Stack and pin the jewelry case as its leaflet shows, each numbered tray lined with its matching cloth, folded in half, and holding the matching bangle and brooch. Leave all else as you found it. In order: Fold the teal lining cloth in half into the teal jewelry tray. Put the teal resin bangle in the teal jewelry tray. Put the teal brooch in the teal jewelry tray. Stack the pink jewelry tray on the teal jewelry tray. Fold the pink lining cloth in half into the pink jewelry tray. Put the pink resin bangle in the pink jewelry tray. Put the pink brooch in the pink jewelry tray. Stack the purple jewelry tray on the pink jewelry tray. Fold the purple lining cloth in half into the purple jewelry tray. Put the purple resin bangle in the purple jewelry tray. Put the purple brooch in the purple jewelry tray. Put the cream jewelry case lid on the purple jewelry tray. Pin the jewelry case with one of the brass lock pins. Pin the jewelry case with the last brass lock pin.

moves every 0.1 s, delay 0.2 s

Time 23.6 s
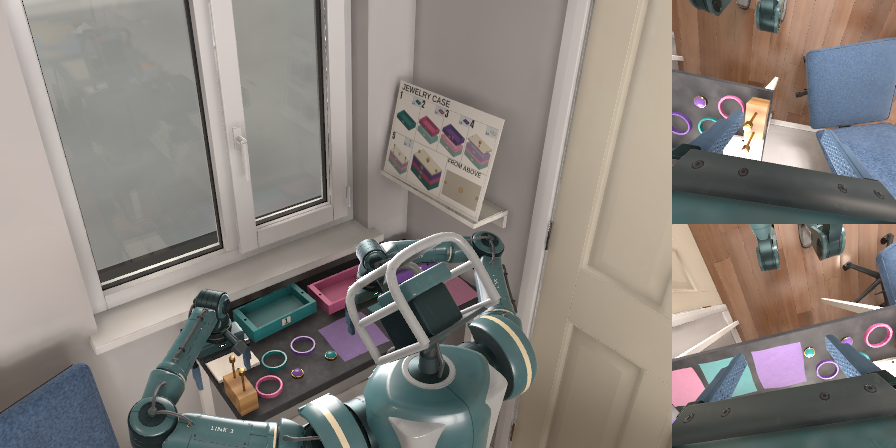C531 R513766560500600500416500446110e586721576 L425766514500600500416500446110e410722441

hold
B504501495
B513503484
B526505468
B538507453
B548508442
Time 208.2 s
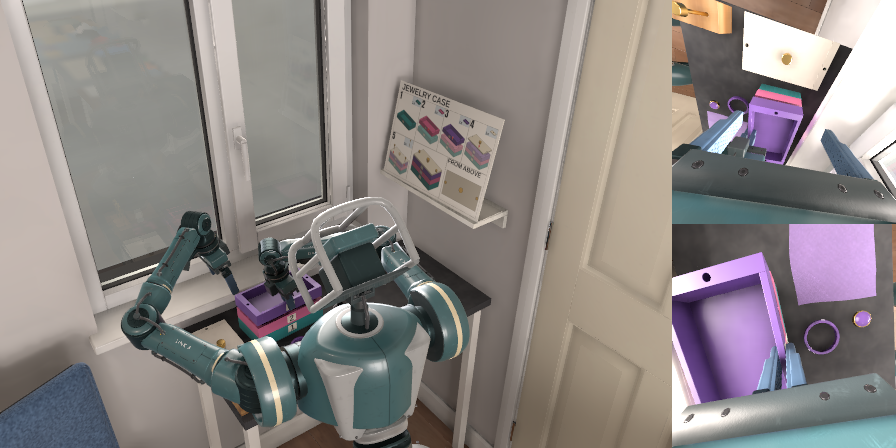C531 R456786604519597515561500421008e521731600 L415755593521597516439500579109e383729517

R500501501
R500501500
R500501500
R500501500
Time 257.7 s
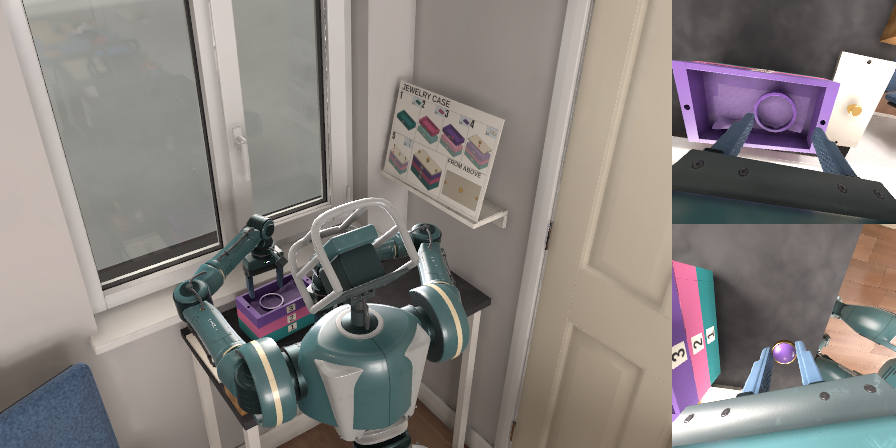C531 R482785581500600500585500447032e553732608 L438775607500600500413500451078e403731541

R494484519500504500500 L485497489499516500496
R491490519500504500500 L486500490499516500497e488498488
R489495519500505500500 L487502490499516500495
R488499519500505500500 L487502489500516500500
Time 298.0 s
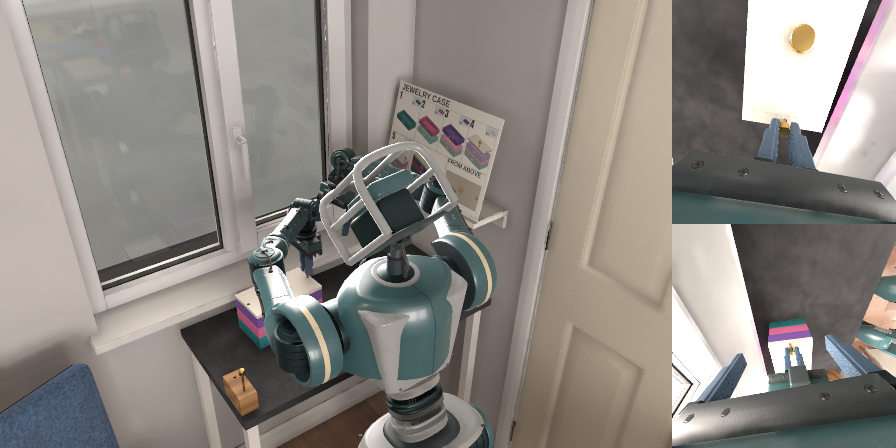C531 R486748650481597482569500427110e562708624 L469775630500600500443500582015e450718557

L500505500
L500505500
L500504500
L500504500
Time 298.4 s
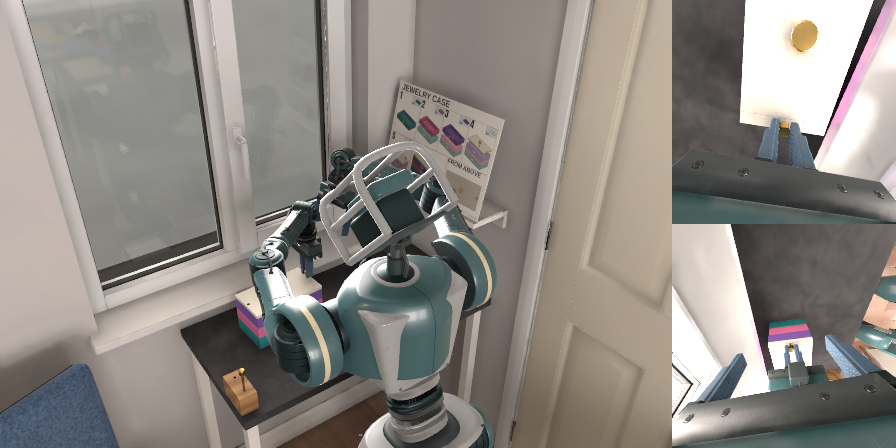C531 R486748650481597482569500427110e562708624 L469777630500600500443500582015e450719557

L500503500
L500503500
L500503500
L500503500
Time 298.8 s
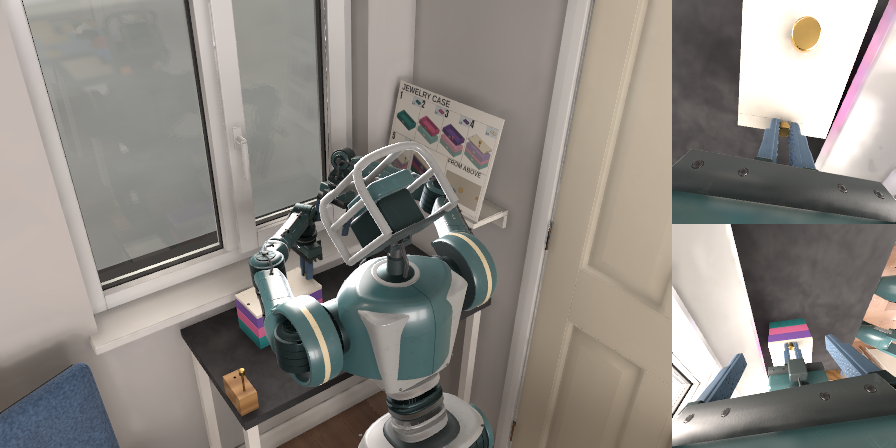C531 R486748650481597482569500427110e562708624 L469779630500600500443500582015e450720557

L500502500
L500503500
hold
L500500500
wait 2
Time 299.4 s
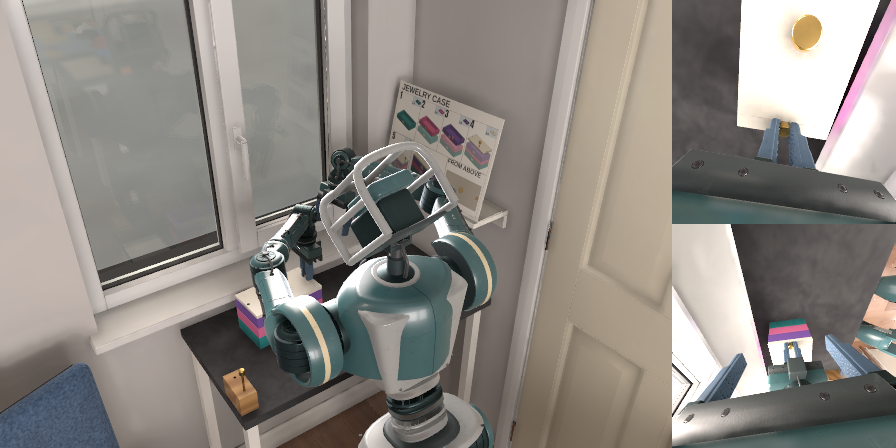C531 R486748650481597482569500427110e562708624 L469779630500600500443500582015e450720557

hold
hold
hold
L500500500500500500513
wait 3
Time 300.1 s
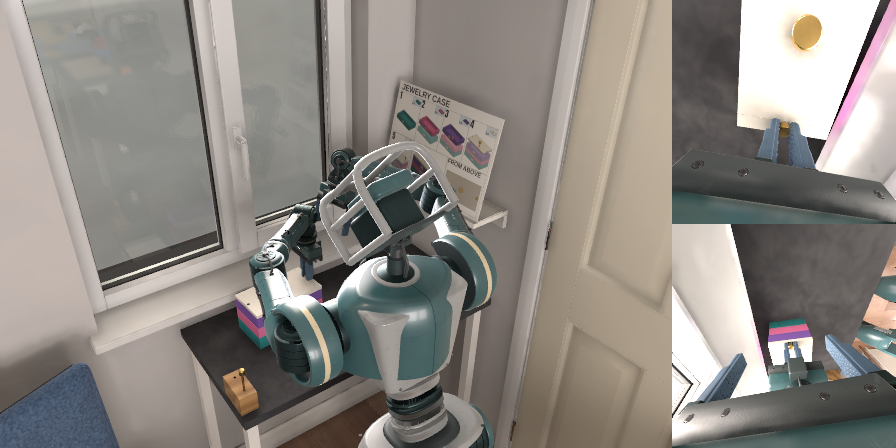C531 R486748650481597482569500427110e562708624 L469779630500600500443500582022e450720557

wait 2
L500498500
L500494500
L499485498
L499478495
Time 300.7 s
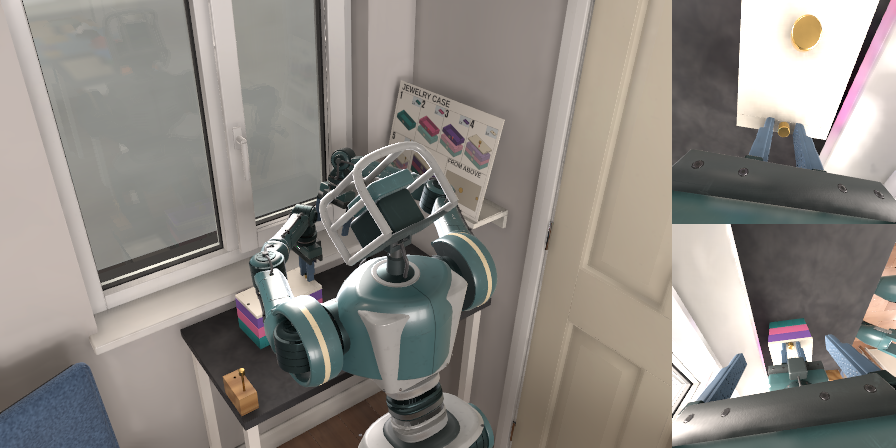C531 R486748650481597482569500427110e562708624 L469779630500600500443500582028e450720557

L496480487
L494486477
L491491470
L491494467499500499500
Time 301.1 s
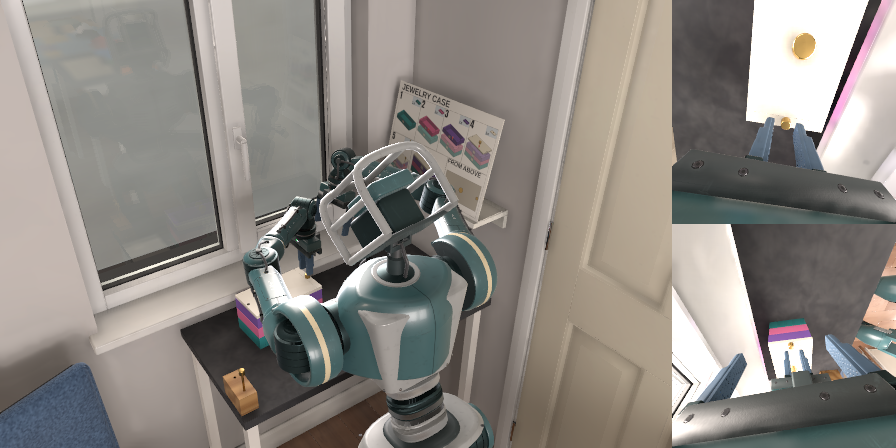C531 R486748650481597482569500427110e562708624 L468771626500600501443499582028e441717554

L491495466
L491495465e469496479
L490496465e471495478
L490497466e473500476
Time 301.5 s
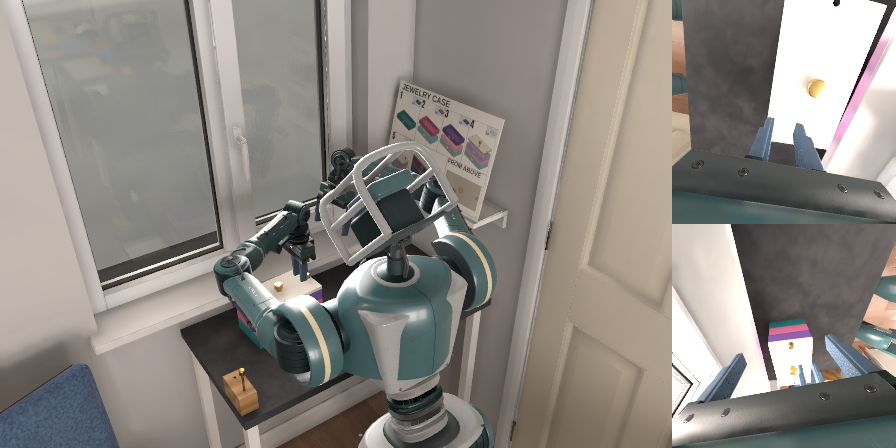C531 R486748650481597482569500427110e562708624 L464768612500600500443500582028e426716545

L489498467
L487499467
L486501467
L487501467
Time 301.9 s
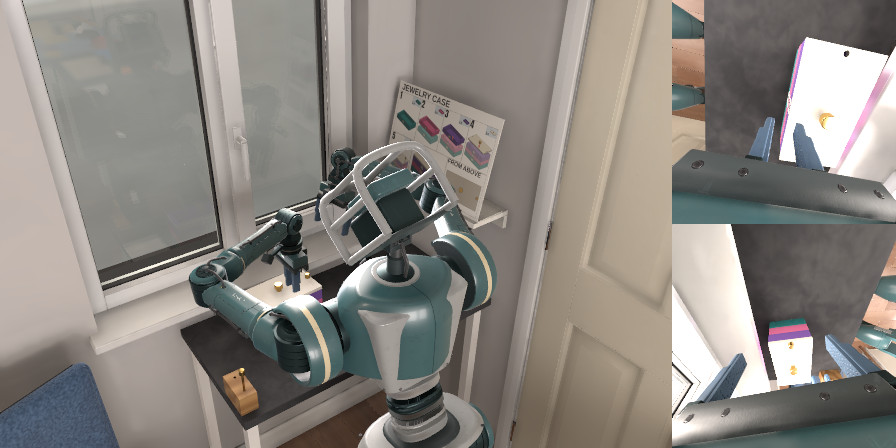C531 R486748650481597482569500427110e562708624 L459766598500600500443500582028e414717534

L487500467
L487500467
L486500467
L486500467
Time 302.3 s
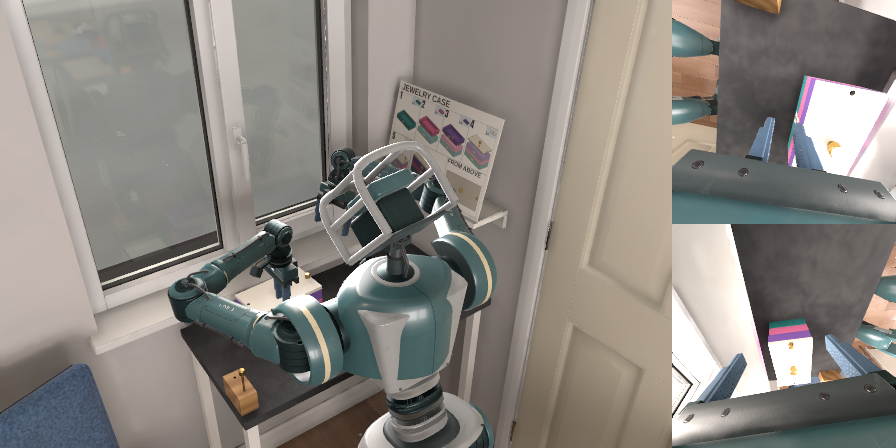C531 R486748650481597482569500427110e562708624 L454767585500600500443500582028e408718525

L487500467
L487500468499500500503e488497469
L487500467e489496467
L487500467
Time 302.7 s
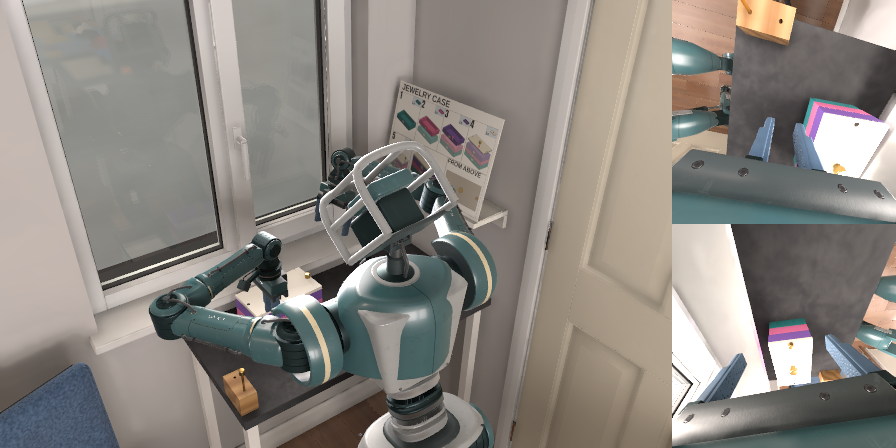C531 R486748650481597482569500427110e562708624 L447767569500600500443500582028e400718508

L487500467
L486500467
L486500467
L487501468
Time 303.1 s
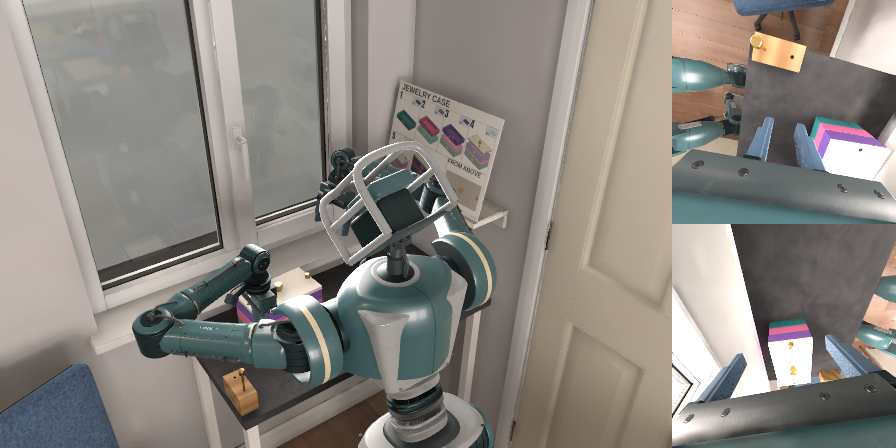C531 R486748650481597482569500427110e562708624 L441766554500600500443500582031e396717492

L487503469
L487506469
L489510472
L491513476
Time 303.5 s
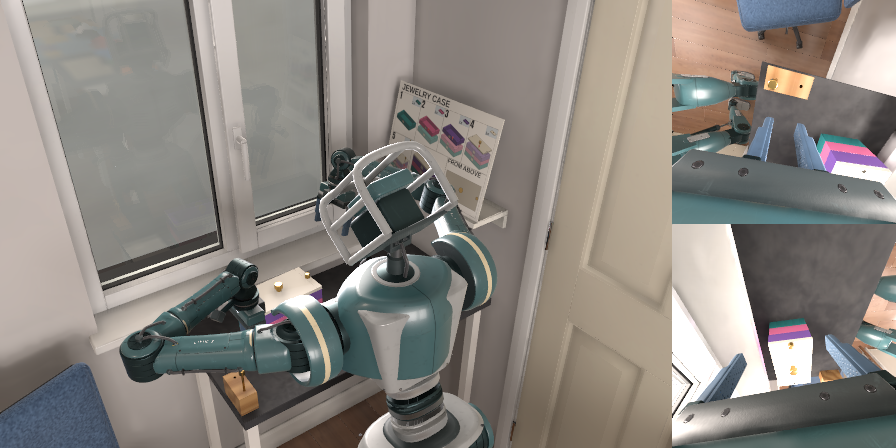C531 R486748650481597482569500427110e562708624 L436767542500600500443500582031e396717478

L494510485
L497505492
hold
hold
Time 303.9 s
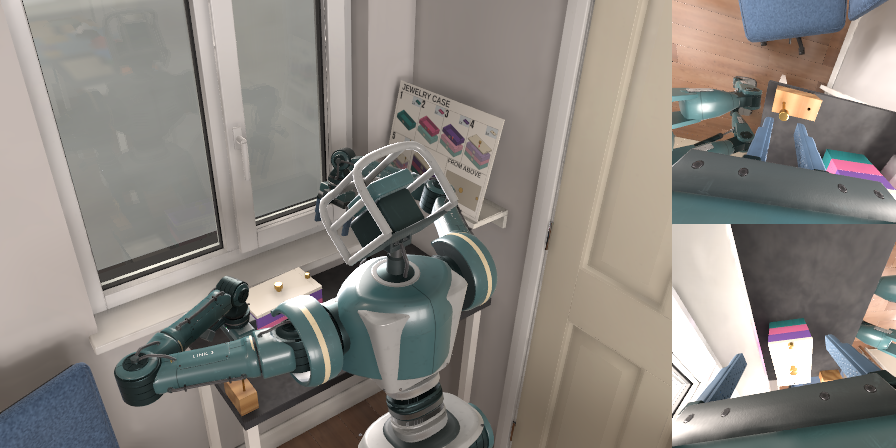C531 R486748650481597482569500427110e562708624 L432772532500600500443500582031e398717465

hold
L499502500
L499504500
L499505499
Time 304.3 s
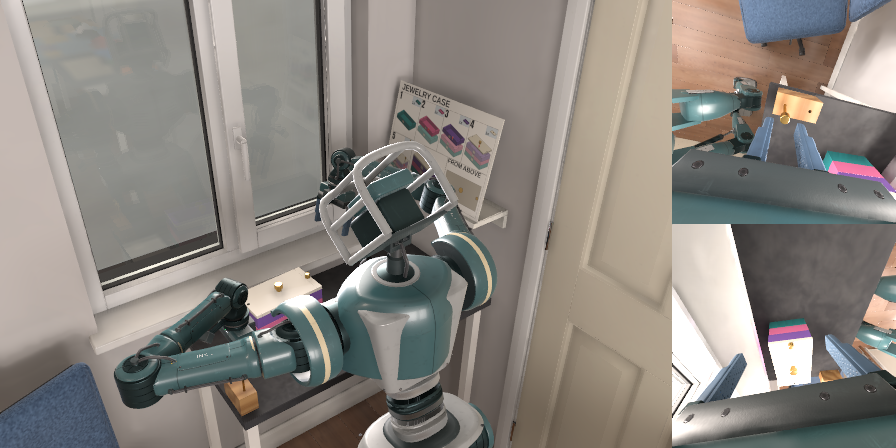C531 R486748650481597482569500427110e562708624 L432772531500600500443500582031e398717464

L499506499500500499497
L500506499501500499497
L500505500
L500505500
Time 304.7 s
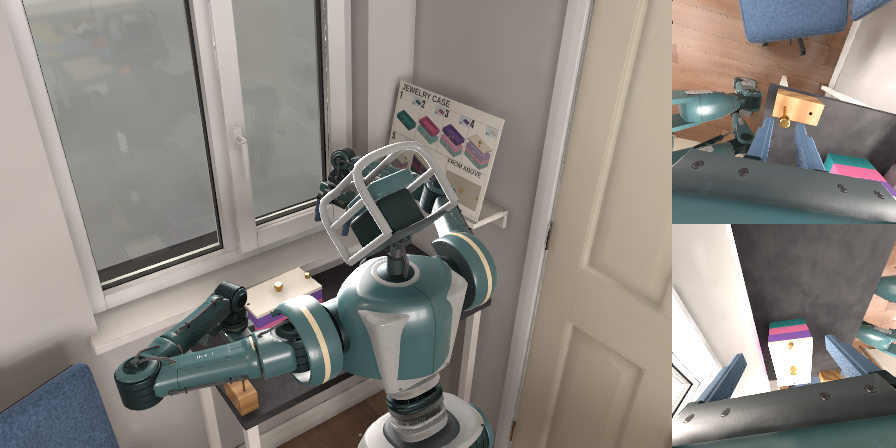C531 R486748650481597482569500427110e562708624 L431775531501600500443500582028e399717463

L499506500
L499506499
L500506499
L500506500
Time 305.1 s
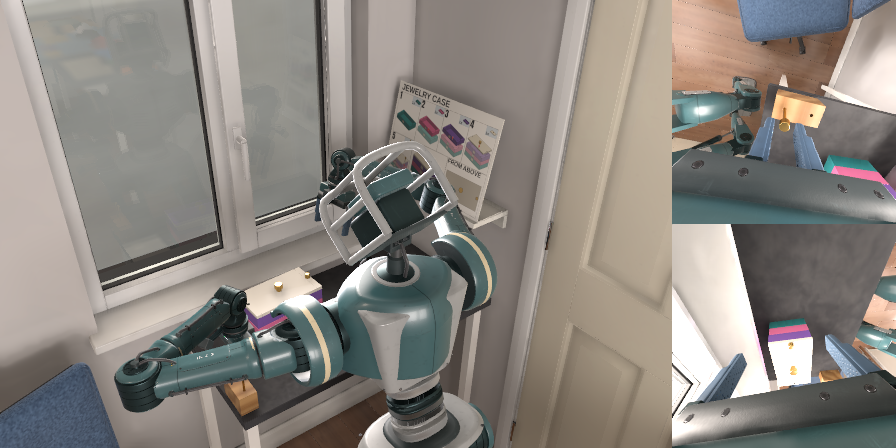C531 R486748650481597482569500427110e562708624 L431777531501600500443500582028e399718462

L500505501
L500505500
L501506500
L500505500
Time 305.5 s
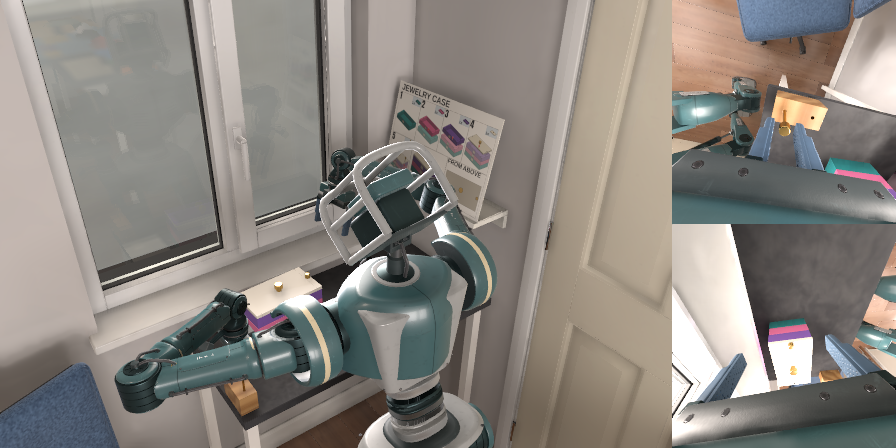C531 R486748650481597482569500427110e562708624 L431780531501600500443500582028e399719462

hold
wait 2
L500500500500500500472
hold
hold
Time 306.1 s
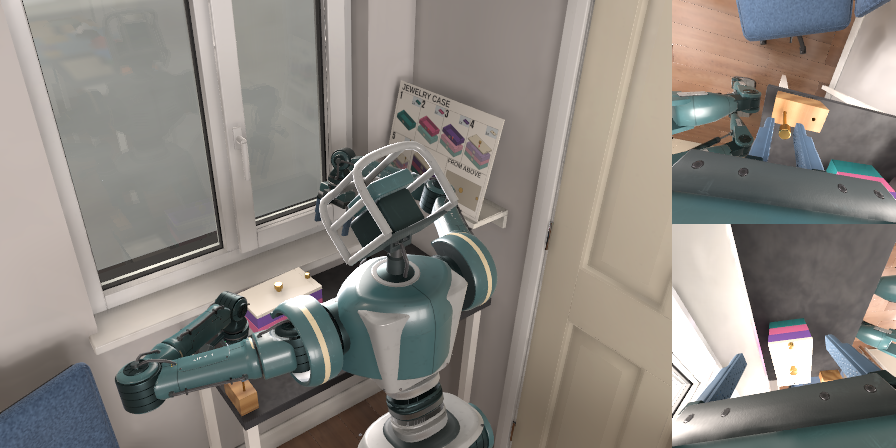C531 R486748650481597482569500427110e562708624 L431781531501600500443500582028e399719462

hold
hold
hold
hold
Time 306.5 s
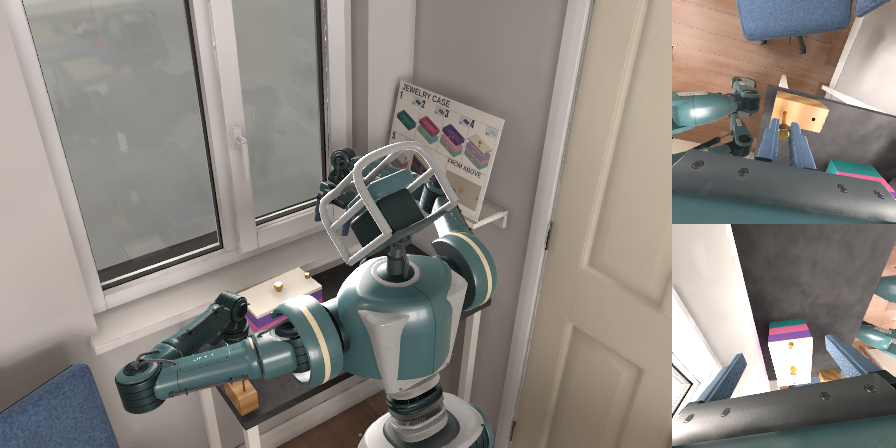C531 R486748650481597482569500427110e562708624 L431781531501600500443500582015e399719462

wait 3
L500498500
L500495500
L500489500
L500482500
L501478500
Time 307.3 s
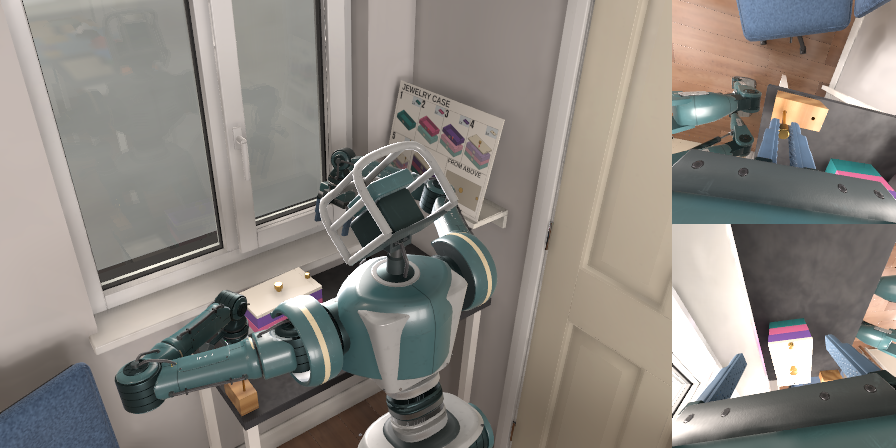C531 R486748650481597482569500427110e562708624 L431778531501600500443500582015e399719462

L500477500
L500476500
L500475501
L501476502
